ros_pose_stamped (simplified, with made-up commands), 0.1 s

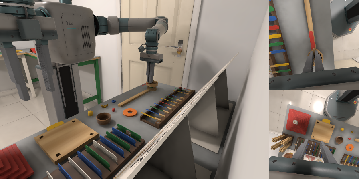R 443 -420 213, 0 0 -100, 0 100 0, 50. L 485 185 69, 0 0 -100, -99 16 0, 7. Base. Camera 809 -586 356, -45 81 -39, 87 49 2
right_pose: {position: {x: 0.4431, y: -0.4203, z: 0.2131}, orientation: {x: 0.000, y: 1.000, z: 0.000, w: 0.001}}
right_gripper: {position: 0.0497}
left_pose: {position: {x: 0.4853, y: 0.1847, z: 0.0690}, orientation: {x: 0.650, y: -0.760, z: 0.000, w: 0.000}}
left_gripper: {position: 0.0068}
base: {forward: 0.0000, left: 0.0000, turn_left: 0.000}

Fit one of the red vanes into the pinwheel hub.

right_pose: {position: {x: 0.4432, y: -0.4202, z: 0.2131}, orientation: {x: 0.001, y: 1.000, z: 0.000, w: 0.002}}
left_pose: {position: {x: 0.4854, y: 0.1848, z: 0.0691}, orientation: {x: 0.650, y: -0.760, z: 0.000, w: 0.000}}
left_gripper: {position: 0.0003}
base: {forward: 0.0000, left: -0.0001, turn_left: 0.000}
